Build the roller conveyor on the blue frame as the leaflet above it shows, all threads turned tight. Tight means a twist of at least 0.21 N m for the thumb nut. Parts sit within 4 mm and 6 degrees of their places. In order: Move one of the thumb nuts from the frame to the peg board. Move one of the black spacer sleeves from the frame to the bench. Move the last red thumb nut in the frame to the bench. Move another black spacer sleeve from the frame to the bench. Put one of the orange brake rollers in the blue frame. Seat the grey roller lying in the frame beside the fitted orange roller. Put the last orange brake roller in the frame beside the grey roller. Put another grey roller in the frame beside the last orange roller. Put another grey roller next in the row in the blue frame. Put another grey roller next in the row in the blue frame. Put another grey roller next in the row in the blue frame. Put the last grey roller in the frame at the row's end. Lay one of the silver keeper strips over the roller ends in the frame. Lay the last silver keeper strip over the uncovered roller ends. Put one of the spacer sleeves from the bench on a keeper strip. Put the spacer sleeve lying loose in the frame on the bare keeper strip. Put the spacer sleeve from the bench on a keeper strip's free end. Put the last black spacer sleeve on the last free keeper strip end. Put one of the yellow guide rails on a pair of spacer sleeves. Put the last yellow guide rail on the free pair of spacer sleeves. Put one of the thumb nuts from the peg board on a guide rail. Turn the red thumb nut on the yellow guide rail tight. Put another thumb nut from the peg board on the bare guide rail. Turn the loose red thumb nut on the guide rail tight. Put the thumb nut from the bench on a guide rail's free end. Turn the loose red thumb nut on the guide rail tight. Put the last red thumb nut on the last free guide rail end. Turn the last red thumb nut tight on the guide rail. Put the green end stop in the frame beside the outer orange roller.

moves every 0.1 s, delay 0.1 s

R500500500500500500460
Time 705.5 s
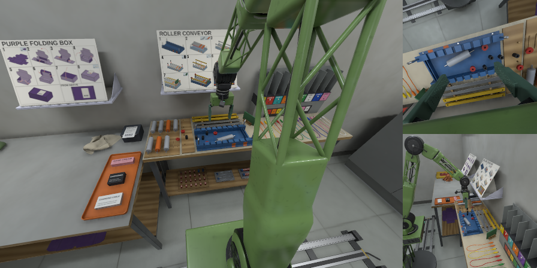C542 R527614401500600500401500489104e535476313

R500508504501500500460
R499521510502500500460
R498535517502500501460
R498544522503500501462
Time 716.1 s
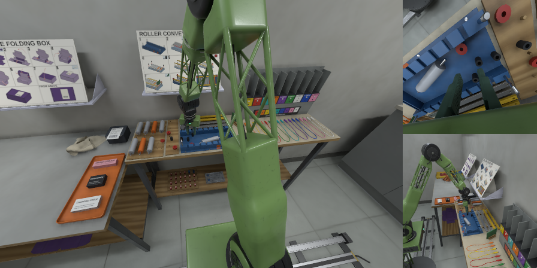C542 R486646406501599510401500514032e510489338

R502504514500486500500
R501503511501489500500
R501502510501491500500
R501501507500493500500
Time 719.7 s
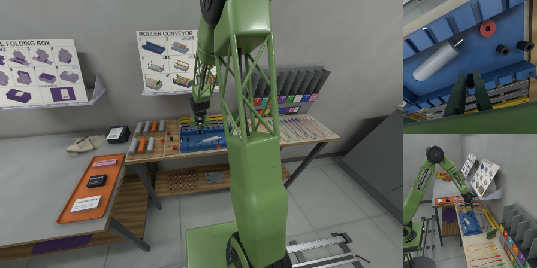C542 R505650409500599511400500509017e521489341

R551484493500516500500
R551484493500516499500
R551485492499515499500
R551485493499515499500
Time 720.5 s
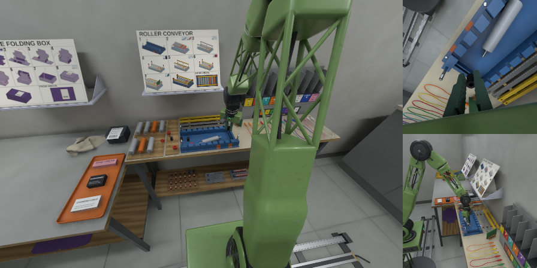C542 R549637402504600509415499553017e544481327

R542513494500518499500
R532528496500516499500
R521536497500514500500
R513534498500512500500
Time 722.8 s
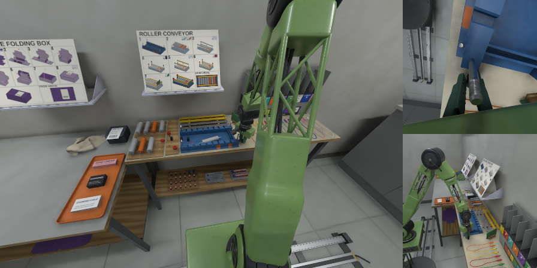C542 R569661398509599506441501581017e555493348

hold
hold
hold
hold
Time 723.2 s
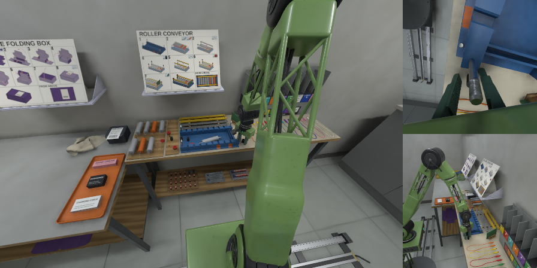C542 R569661398509599506441501581038e555493348

hold
R500495500
R500485500
R499475499500499500500
R498469499500498500500
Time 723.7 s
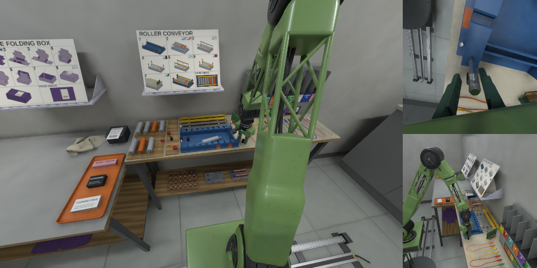C542 R569657398509599506441501581038e554489343

R492464500499494500500
R483458500499488500500
R472462498498484501500
R462475496498482501500
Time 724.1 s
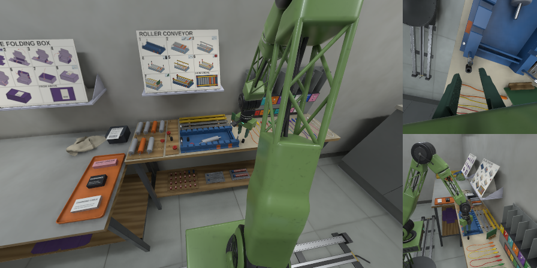C542 R563641398508600506431501572038e549482328

R454492497498481501500
R448502496498481501500
R445508496498482501500
R445511496498483501500
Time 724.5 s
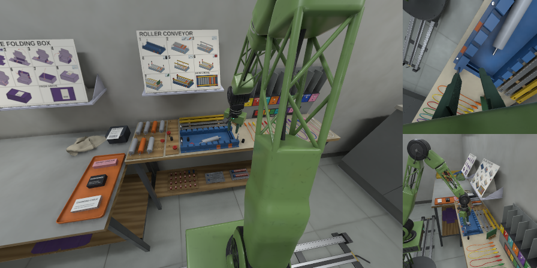C542 R543637397505600504414502550038e538481327

R445511495498483502500
R445511496498482502500
R445511496499482501500
R445511496499482501500
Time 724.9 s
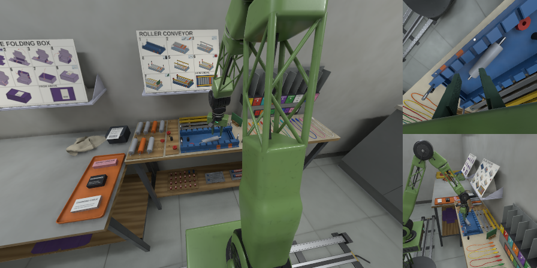C542 R519642396503600503403502526038e526483331

R447510495498483502500
R450509496498484502500
R456509496498486501500
R463507497499489501500
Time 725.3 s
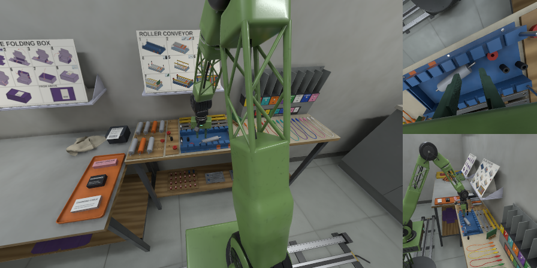C542 R496646395501600501400501501038e514487334

R473505498499492501500
R483503498499494501500
R490502499
hold
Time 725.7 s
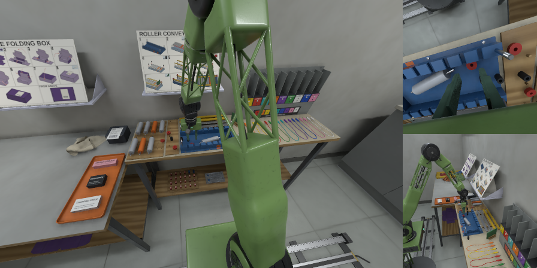C542 R486648394501600500401500489038e509488336

hold
hold
hold
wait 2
R500511501500499500500
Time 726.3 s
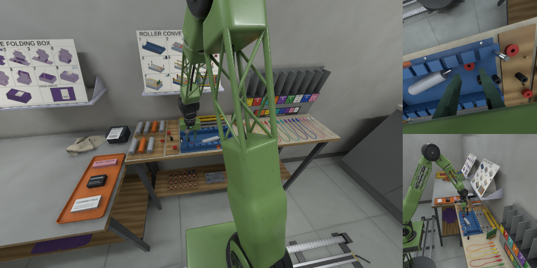C542 R485648394500600500401500489038e509488336

R500521502
R500525502
R501521500501500500500
R500516500
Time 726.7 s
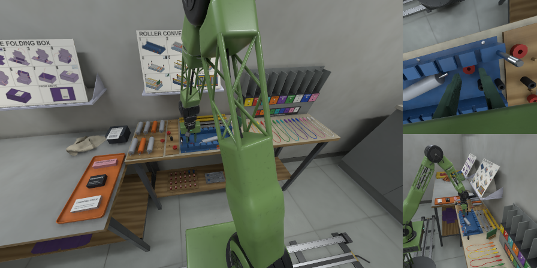C542 R485656395500600500401500488038e506493343

R500510500
R500504500
R500501500
hold
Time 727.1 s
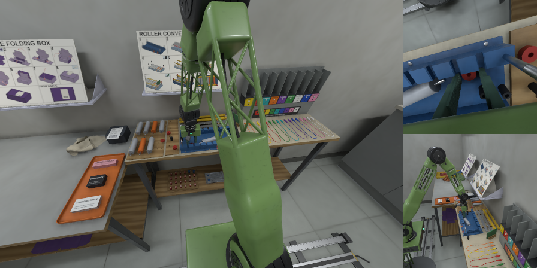C542 R485660395500600501401500488038e505494345

hold
R500500500500500500480
hold
hold
hold
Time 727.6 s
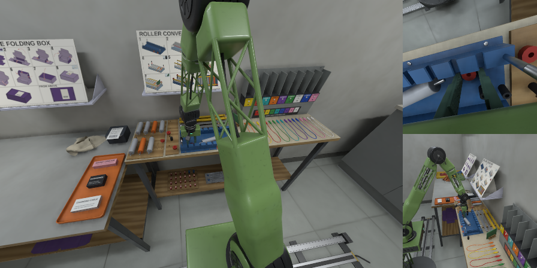C542 R485660395500600500401500488026e505494345

hold
hold
R501498500
R502490504500500500490
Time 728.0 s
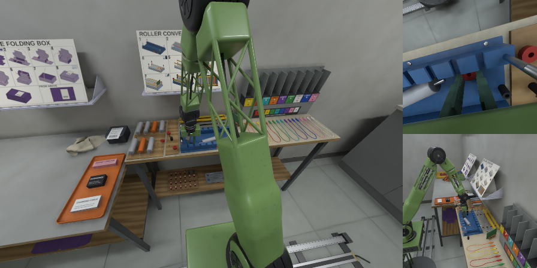C542 R485660395500600500401500488025e505494345

R504482508
R514480509
R525483508
R532487508
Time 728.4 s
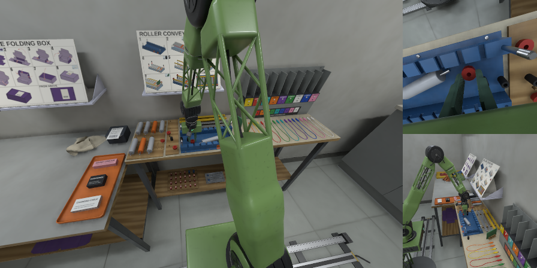C542 R490653398500600501401500488025e511490341

R535492508
R536496509
R536497509
R535497509
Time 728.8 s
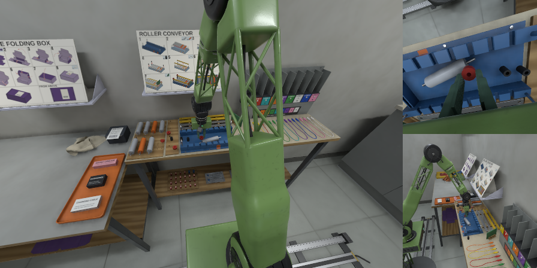C542 R505650401500600500401500488025e521489341

R536498509
R536498508
R536497508
R536497509
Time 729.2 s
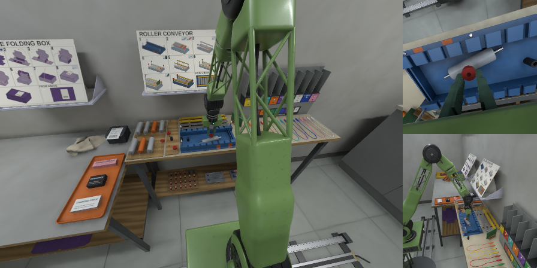C542 R521649404500600500401500488025e530488342

R536498509
R536498509
R535497509
R535497509
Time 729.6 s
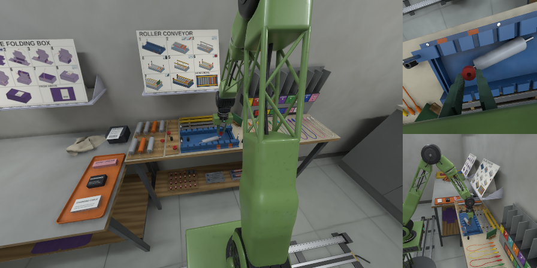C542 R537648407500600500401500488025e539489343

R536498508
R536500508
R536502509
R535506509
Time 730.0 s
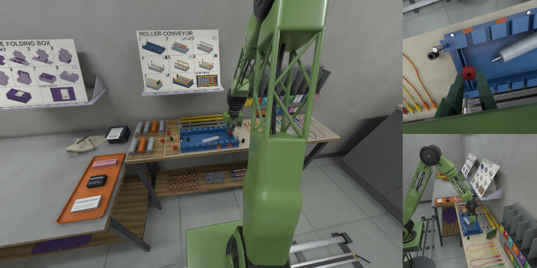C542 R552647410500600500401500488025e548490344

R533511508
R527516507
R520517505
R513514503
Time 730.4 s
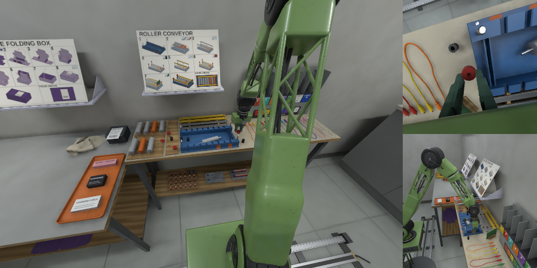C542 R565653413500600500401500488025e556494350

R508509502
R504505501
hold
hold
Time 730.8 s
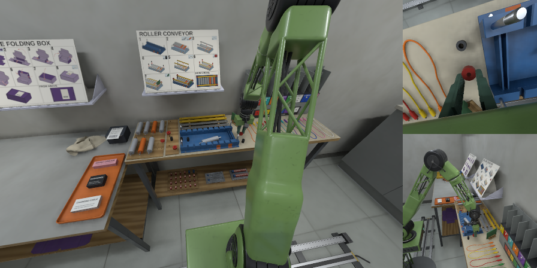C542 R569656414500600500401500488025e557495352

hold
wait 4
R500507499
R499513498
R500513498
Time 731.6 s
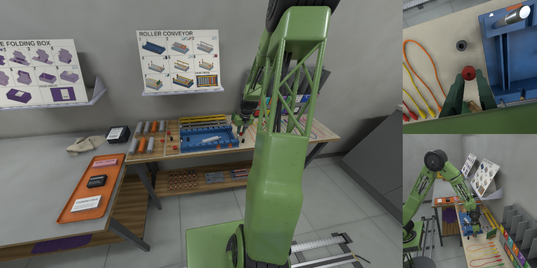C542 R568658414500600500401500488025e558497354

R500509498
hold
hold
hold
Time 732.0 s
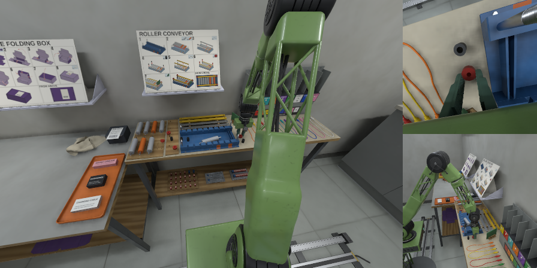C542 R568662413500600500401500488025e558498356

hold
R500500500500500500511
R500500500
hold
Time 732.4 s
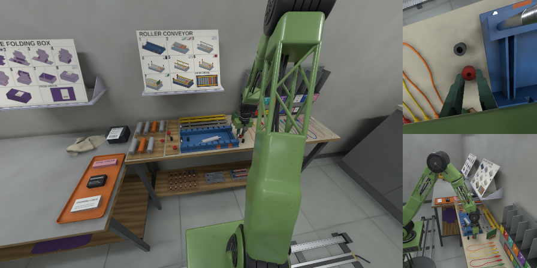C542 R568661413500600501401500488035e558498356

hold
R500498500
R498489500
R494479499501500500500
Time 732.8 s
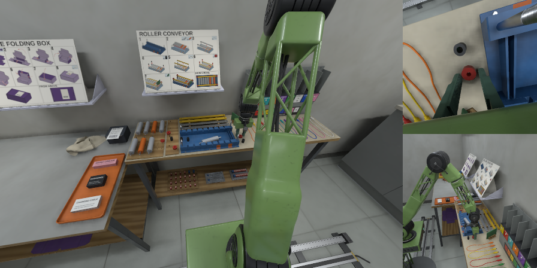C542 R568660413500600500401500488036e557497354

R478475497
R461478495501500500500
R451486494502500500500
R448492492
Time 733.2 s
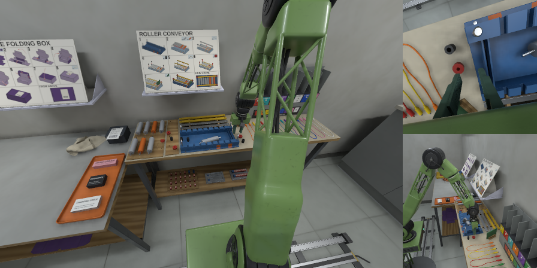C542 R556651412501600502401501489036e548491346

R446497493501500501500
R446498493502500501500
R446499492
R446499492501500501500
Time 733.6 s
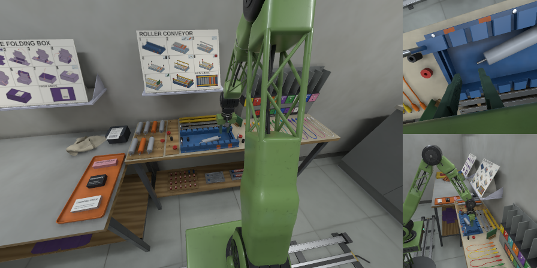C542 R533650409500600505401501489036e534489343

R446499493502500501500
R446498493502500501500
R446498492502500501500
R447498493
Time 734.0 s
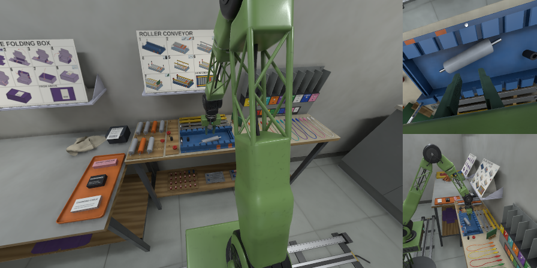C542 R506649407500600508401501489036e521489340

R449498493501500501500
R453499494501500501500
R461499494501500501500
R469499496501500501500
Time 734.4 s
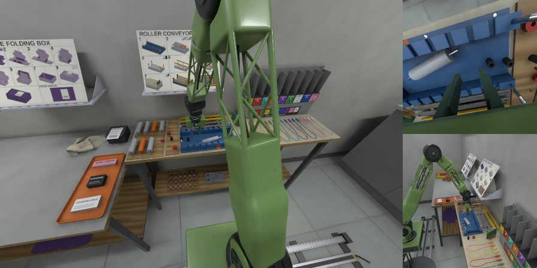C542 R486648405499600510401500489036e510489338

R478500497
R487500498501500500500
R494500499
R498500500
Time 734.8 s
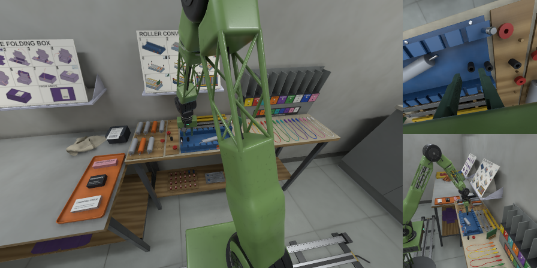C542 R480648404499599511401501489036e506490337

hold
hold
hold
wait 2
R500510501499500500496
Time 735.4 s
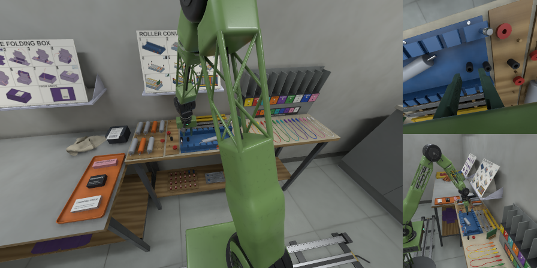C542 R480648404499599511401500489036e506490337

R500520502
R500525503
R501521501
R500516501
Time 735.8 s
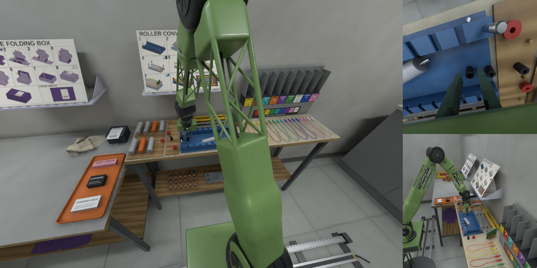C542 R480657405499599510401500489032e503494345

R500510501
R500504500
R500502500
hold
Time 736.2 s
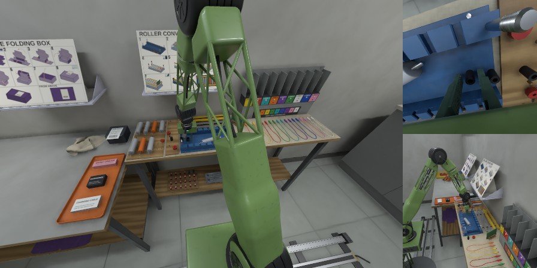C542 R480660405499599510401500489032e502496347

hold
R500500500500500501477
hold
R500500500500500500500
hold
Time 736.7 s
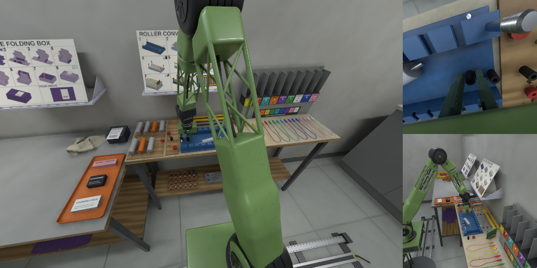C542 R480660405498599510401499489017e502496347

hold
hold
R501498500
R507491502
